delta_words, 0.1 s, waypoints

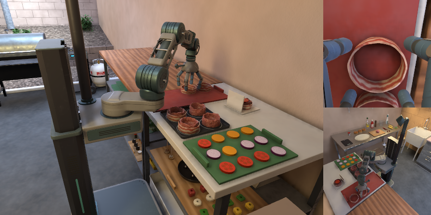R 182 472 1308, 0 100 0, 37 0 93, 111, tips 0 -63 157, 67 0 158, 0 66 158, -65 0 158. Base. Camera 527, 0 44 90, 100 -1 0

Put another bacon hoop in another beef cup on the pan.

R down 19 ccw 1 close 15t500509500i494500500m500492500r508500500
